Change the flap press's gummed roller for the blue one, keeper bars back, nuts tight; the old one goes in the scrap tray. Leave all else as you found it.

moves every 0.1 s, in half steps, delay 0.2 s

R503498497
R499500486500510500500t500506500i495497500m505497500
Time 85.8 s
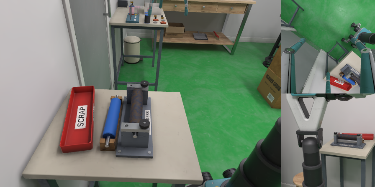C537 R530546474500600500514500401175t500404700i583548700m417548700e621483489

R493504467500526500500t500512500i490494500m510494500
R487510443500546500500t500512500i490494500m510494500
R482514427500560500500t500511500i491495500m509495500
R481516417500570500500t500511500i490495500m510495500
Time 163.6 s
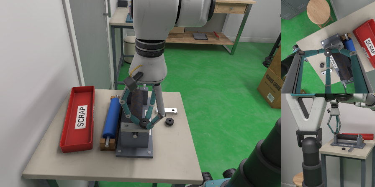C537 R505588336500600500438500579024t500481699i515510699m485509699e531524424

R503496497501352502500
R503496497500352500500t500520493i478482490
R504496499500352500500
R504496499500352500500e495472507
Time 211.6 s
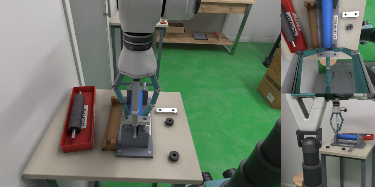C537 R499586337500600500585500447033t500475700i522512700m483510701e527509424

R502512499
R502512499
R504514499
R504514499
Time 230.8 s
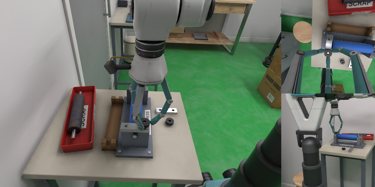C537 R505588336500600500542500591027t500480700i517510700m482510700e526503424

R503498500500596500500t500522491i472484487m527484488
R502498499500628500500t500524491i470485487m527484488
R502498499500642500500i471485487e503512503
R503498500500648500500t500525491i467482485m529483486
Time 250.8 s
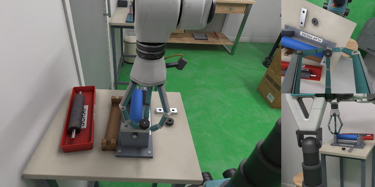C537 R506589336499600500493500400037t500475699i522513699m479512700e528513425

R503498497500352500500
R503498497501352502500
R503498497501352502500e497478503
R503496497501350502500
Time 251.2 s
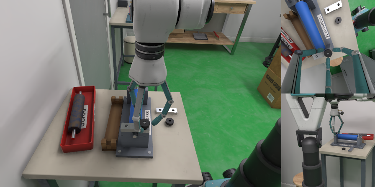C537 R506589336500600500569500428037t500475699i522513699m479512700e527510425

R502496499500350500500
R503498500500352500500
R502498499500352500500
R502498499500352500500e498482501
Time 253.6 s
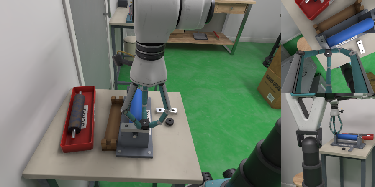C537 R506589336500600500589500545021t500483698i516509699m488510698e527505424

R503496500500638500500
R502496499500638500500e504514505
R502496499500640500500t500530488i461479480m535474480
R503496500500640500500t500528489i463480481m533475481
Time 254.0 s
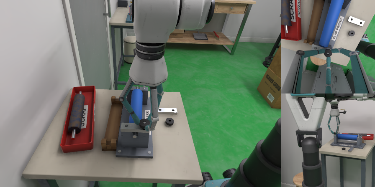C537 R506589336500600500595500469021t500482698i515509699m487510699e527508425

R503496500500640500500t500532487i459477478m537472478
R503496500500638500500t500535485i455474474m542470474e504516502
R504496499500638500500t500537483i453473472m544468471
R504496499500638500500
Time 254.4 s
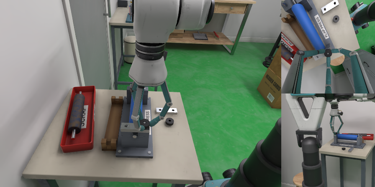C537 R505589336500600500545500411021t500483698i515509699m487509699e528511425

R504496499500638500500
R504496499500638500500e504518502
R504496499500638500500
R504496499500622500500
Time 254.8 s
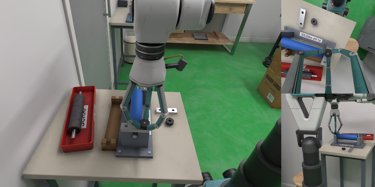C537 R505590336500600500470500405021t500483698i514510699m487509699e528514425

R504496499500594500500
R504496499500568500500
R504496499500552500500t500536484i454471472m543467472
R504496499500546500500
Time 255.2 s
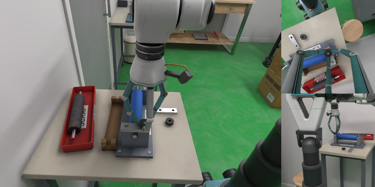C537 R505590336499600500418499442021t500483698i514510699m487509699e529517425

R504496499499542498500e501500502
R506496498499542498500
R506494498500542500500m542466472
R506496498500544500500
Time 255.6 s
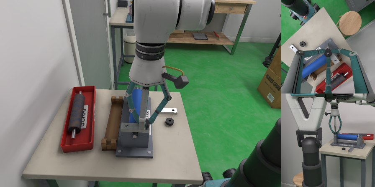C537 R505590336500600500406499466021t500483698i514510699m487509699e529518425

R506496498500542500500
R506496498500542500500
R505494496500542500500
R505494496500544500500
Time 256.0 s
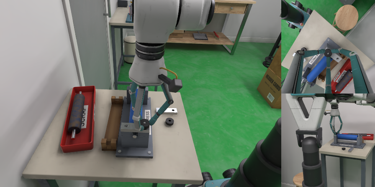C537 R505590336499600500401499490021t500483698i514509699m487509699e530519425

R505496496500544500500
R505496496499544498500
R505496496499544498500m541465472
R505494496500538500500
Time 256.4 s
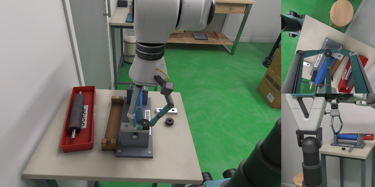C537 R505590336499600500401499514021t500482698i515509699m487509699e530521424

R505494496500530500500
R505494496500522500500
R505494496500516500500i452475472m539463472
R505496496500514500500e498496501
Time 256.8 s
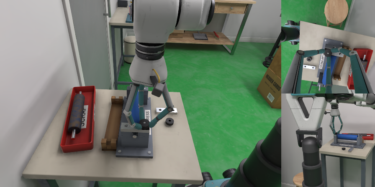C537 R505590336499600500406500534021t500482698i516507699m488510698e530522424

R505496493500514500500
R505494493500514500500i451477472m537462472
R503494495500516500500
R503494495500514500500
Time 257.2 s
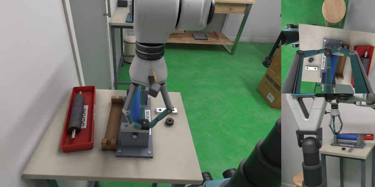C537 R505590336499600500409499542021t500482698i516507699m489510698e530522424

R505494496499514498500
R505494496499514498500t501537484m537461472
R505494496500516500500
R503498497500498500500
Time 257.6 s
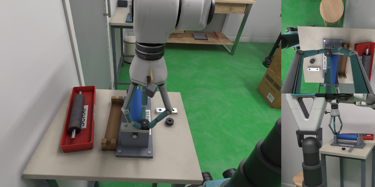C537 R505590336500600500413500549021t500482698i516507699m489510698e530522424

Rt501537484i451478472m536460472
hold
hold
hold
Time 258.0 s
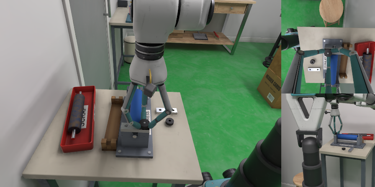C537 R505590336500600500413500549021t500482698i515508699m488509698e530522424

Rt501527490i465484483m529471482
Rt500508498i489495497m508491497
R503496497t500499500i501500500m499500500
Rt500499500i501500500m499500500
Rt500498500i501501500m498500500
Rt500498500i501501500m498500500
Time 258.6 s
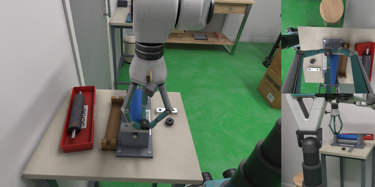C537 R505590336500600500413500549023t500481698i517509699m487510699e530522424

Rt500493500i506504500m492502500
Rt500487501i511507500m484506500
Rt500486501i512507500m485507500
Rt500492501i508505500
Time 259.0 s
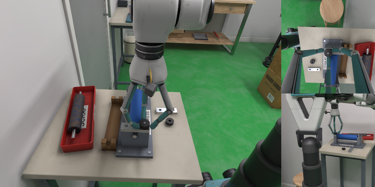C537 R505589336500600500413500549035t500475698i521512699m481512699e530522424

hold
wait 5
R502492499
R502476499501496502500
R504458502501490502500
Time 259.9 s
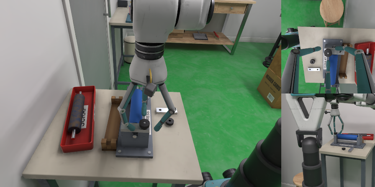C537 R505589336500600500413500549059t500464700i531518699m468518699e530522424

R513450513500468500500
R524454532500444500500
R539470561500422500500
R553486583500408500500
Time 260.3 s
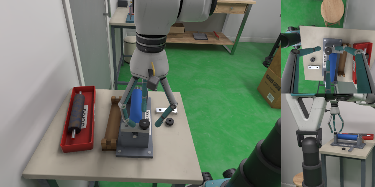C537 R506585337500600500410499544059t500464700i531518699m468518699e530520425

R561496597502400499500
R565502602502398499500e555478605
R567502603502396499500e562474604
R565504602502396499500
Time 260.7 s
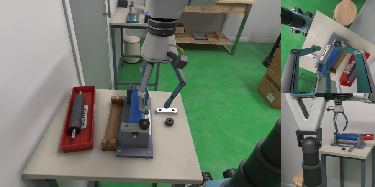C537 R513581349499600500400499498059t500464700i531518699m468519699e535517437

R562510594502396499500
R554522582502398499500
R544540563502400499500
R531556541502404499500
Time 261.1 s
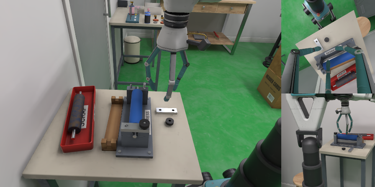C537 R523582366499600500418499443059t500464700i531518699m468519699e545513454

R519568520502412499500
R509572505500422500500
R505568496501434502500e507518502
R503558495501446502500
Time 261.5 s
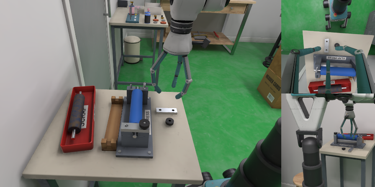C537 R529590375500600500460500408059t500464700i531518699m468519699e553514462

R503542495501460502500
R502528496500474500500
R502516496500486500500
R503506497500494500500
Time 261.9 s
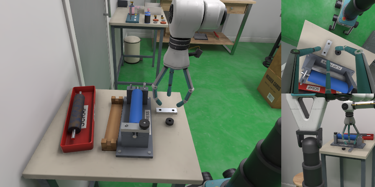C537 R529601374500600500492500400059t500464700i531518699m468519699e553518461

hold
R502498499
R502498499
hold
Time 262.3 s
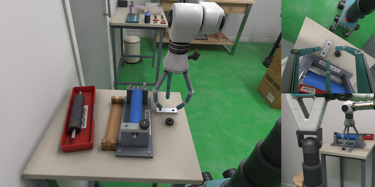C537 R529603374500600500499500400059t500464700i531518699m468519699e553518461

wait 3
R502506499500498500500
R501516502
R501528502
R500534500500498500500
R502536499
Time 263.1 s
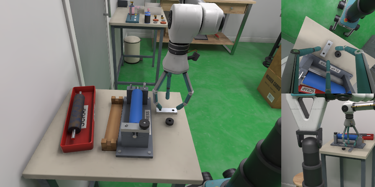C537 R529604374500600500499500400059t500464700i531518699m468519699e553519461

R502534499
R503528500
R501522502
R503514503
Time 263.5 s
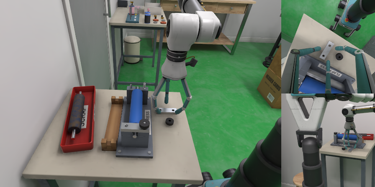C537 R529610374500600500500500400059t500464700i531518699m468519699e554521460

R501508504
hold
hold
hold
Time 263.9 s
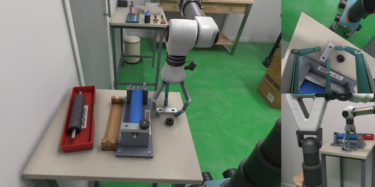C537 R529613375500600500500500400059t500464700i531518699m468519699e554523460

hold
Rt500518500i490494500m510494500
hold
Rt500514500
Rt500504500m503498500
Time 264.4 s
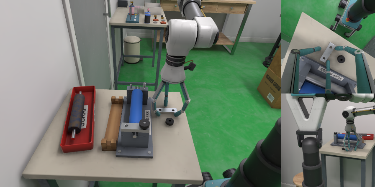C537 R529613375500600500500500400054t500468700i529517699m470517699e555523461

Rt500506499i497498500m504497500
Rt500509498i495496500m505495500
Rt500511497i494495499m506493499
Rt500512497i494493499m506492499
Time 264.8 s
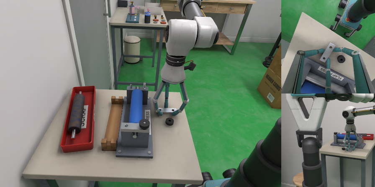C537 R529613375500600500500500400035t500480700i522514700m478514700e555523461

Rt500513496i495492498m505491498
Rt500513496i496490497m504490497
hold
hold
hold
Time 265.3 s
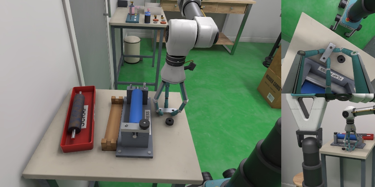C537 R529613375500600500500500400032t500481700i520514700m480513700e555523461

R503478497
R503452497
R503418497
R502392499
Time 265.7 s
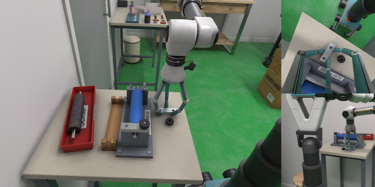C537 R529613375500600500500500400032t500481700i520513699m480513700e555523461

R496366501500502500500
R484356506e496428517
R447380518
R410418530
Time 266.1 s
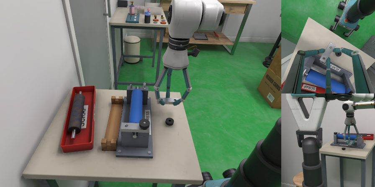C537 R528598375500600500500500400032t500481700i520513699m480513700e554516462

R390458536502502499500
R388482537
R404496532
R422502528
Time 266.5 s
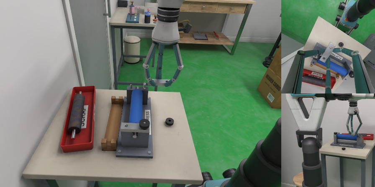C537 R516582379500600500499500400032t500481700i520513699m480513700e553508463

R447510518
R470516511500502503500
R490514503
hold
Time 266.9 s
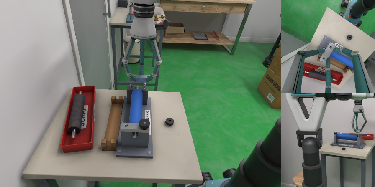C537 R502582385501600500498500400032t500481700i520513699m480513700e551507462

R502500499
hold
hold
hold
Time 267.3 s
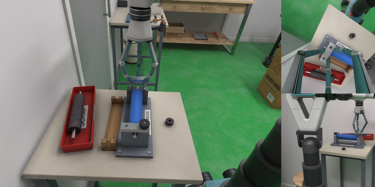C537 R500584385500600500498500400032t500481700i520513699m480513700e551508462

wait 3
R503500497
R503504497
R503508497
R502510499
R502510499500498500500
R502510499
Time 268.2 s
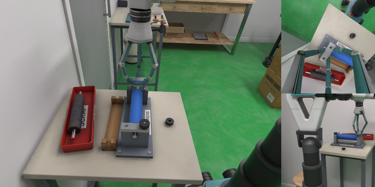C537 R500586385500600500498500400032t500481700i520513699m480513700e551509462

R503510497
R503512497
R503512497
R502514499
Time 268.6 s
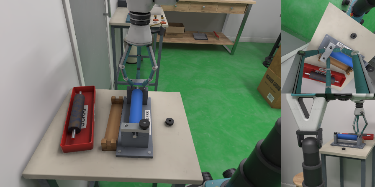C537 R500588385500600500498500400032t500481700i520513699m480513700e551509461

R502514499
R504514499e503498503
R503512497
R503510497
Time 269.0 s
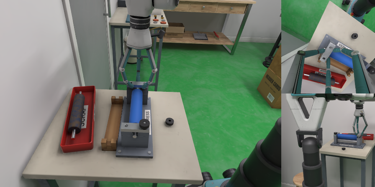C537 R500590385500600500498500400032t500481700i520513699m480513700e551511461

R502510499
hold
hold
hold
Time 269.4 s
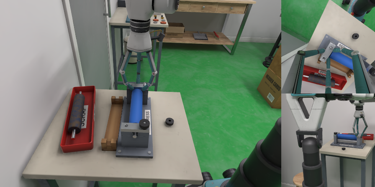C537 R500593385500600500498500400032t500481700i520513699m480513700e551510461

Rt500501500i501499500m499499500
Ri500499500m500499500
Rt500499500i501500500m499500500
Ri501500500m499500500
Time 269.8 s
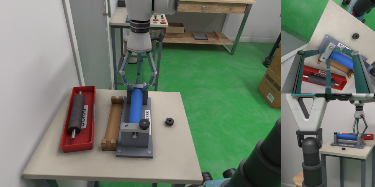C537 R500593385500600500498500400033t500480700i521514699m479513700e551511461

Rt500499500i502501500m498501500
Rt500498500i503501500m497501500
Rt500492500i506502500m494503500
Rt500490499i506502500m494502500
Rt500493499i504501500m496501500
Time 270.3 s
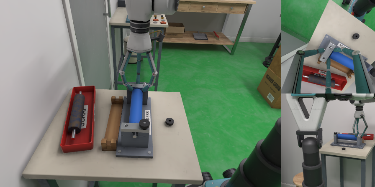C537 R500593385500600500498500400039t500478700i523515700m477515700e551511461

Ri500499500m500499500
hold
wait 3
R503492497
R503474497500498500500
